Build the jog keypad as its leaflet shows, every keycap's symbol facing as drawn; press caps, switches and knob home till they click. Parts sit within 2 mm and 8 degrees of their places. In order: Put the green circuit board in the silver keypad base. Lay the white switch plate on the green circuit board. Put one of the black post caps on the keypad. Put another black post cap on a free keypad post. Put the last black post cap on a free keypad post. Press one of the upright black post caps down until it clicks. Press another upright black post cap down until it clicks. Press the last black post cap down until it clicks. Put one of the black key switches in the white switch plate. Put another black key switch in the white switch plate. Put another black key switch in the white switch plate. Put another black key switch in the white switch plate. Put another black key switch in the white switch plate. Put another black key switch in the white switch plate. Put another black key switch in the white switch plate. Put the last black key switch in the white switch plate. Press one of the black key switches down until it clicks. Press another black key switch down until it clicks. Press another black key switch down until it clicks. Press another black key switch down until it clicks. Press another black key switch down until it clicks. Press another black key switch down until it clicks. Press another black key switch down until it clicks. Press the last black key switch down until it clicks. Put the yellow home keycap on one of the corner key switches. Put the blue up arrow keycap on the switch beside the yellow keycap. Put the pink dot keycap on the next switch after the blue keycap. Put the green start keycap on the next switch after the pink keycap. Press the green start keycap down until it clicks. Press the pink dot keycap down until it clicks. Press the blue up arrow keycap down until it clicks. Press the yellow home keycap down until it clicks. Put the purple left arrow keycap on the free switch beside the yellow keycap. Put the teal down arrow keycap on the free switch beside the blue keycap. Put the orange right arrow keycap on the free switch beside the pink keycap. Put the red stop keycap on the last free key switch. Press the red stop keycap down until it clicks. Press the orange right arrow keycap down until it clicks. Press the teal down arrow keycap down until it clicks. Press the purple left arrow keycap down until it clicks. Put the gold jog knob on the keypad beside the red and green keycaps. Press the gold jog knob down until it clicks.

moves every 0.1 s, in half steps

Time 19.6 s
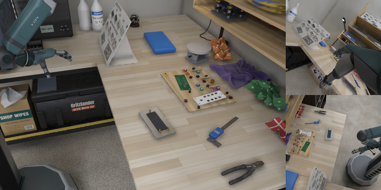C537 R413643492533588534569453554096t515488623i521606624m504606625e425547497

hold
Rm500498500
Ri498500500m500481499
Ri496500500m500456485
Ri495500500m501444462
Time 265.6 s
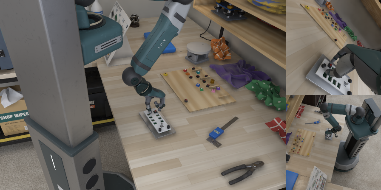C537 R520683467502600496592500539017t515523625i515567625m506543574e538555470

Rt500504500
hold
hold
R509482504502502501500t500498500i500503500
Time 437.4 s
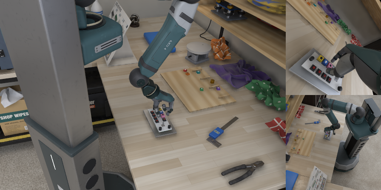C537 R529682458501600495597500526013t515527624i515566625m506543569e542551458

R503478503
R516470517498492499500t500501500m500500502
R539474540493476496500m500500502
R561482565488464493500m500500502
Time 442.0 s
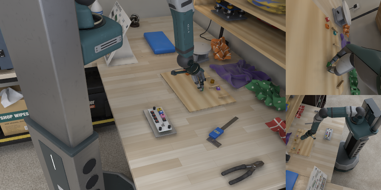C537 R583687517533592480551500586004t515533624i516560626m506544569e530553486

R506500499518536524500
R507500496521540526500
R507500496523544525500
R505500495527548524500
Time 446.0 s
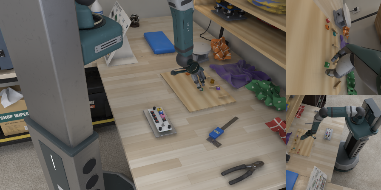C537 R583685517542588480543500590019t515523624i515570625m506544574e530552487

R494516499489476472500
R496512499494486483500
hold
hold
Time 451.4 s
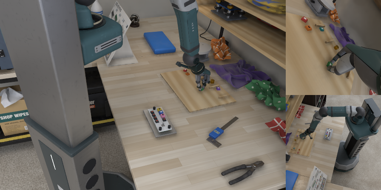C537 R583687517506600493579500561002t515535624i516560625m507544572e532553484

R500486498m500500497
R497470497m500500497
R491458488m500500497
R471454466500504500500
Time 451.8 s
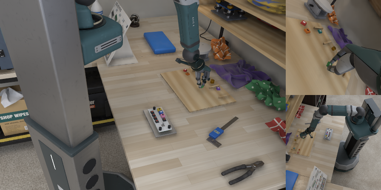C537 R582681515506600492580500561002t515535624i516560625m507544568e532547484

R450460440500506500500m500500497
R436474423500508500500
R430488416498508500500
R429496412499510502500m500500497
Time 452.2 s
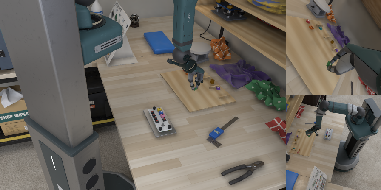C537 R569676500506600492583500556002t515535624i516560625m507544566e533536480

R429498412499512502500
R429498410500512500500
R429500410500512500500m500501498
R429500410500514500500
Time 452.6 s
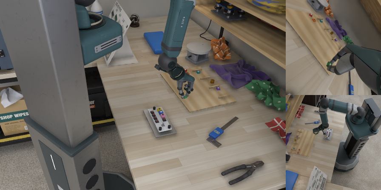C537 R554675482505600492587500548003t515535624i516560625m507545563e536535474

R431500410500516500500
R429500410498518500500
R429500410499520502500
R431502412499522502500
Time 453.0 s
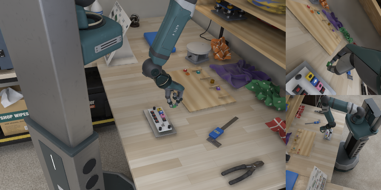C537 R539675465503600492593500536003t515535624i516560625m507545562e540538464

R436504417500522500500
R452514438500518500500
R470520462500510500500
R487518481498506500500
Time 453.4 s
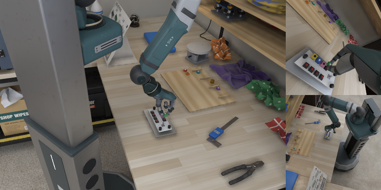C537 R530678454502600491597500526003t515535624i516560625m507545562e543546454

R495510489
R499504494
hold
hold
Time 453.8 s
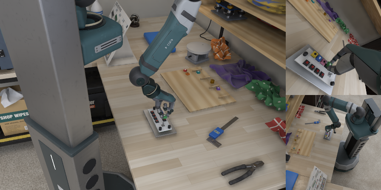C537 R529679453502600491597500525003t515535624i516560625m507545562e543548452

R500506500506508501500
R501510498511516501500
R501512498509514502500
R502510500
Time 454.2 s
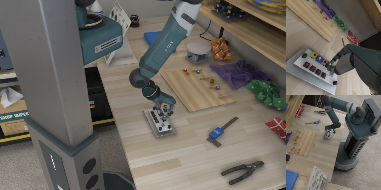C537 R530681453501600496598500518003t515535624i516560625m507545562e543550451

R500508500t502510497
R500506500
R500504500
R500504500
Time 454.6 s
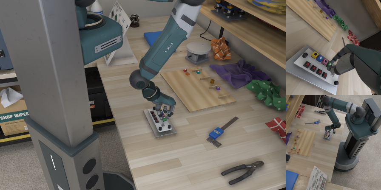C537 R530682453501600496598500518003t516535624i516560625m507545562e543551451

hold
R500500500
hold
hold
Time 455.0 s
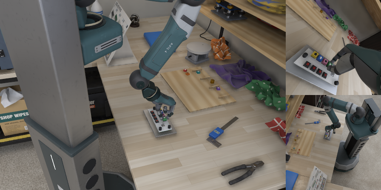C537 R530682453501600496598500518003t516534625i516561626m507545562e543551451

Rt501508498i501492498
Rt500503499i500497499
Rt500499500i500501500
Rt500497500i500503500
Rt500495500i500505500
Rt500494500i500505500m500499505
Rt500496500i500503500m500499504
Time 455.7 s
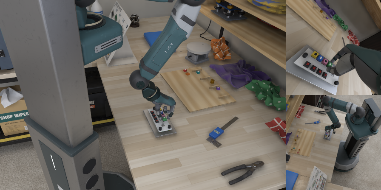C537 R530682453501600496598500518010t515530625i516565626m507545563e543551451

Rm500498508
R500498500i500499500m499499507
R500490500i499499500
R500478498m500501503
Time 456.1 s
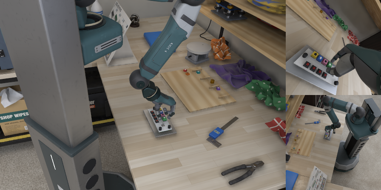C537 R530681453501600496598500518011t515528625i516566626m506543572e543550451

R497468486500504500500m500500502
R496466474500510500500m500500502
R495478479
hold
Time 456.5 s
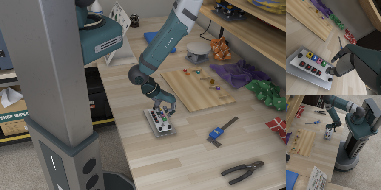C537 R529675449500600496599500513011t515528625i515566626m506543574e543545447

hold
R502500500
Rt500505500i501493500
hold
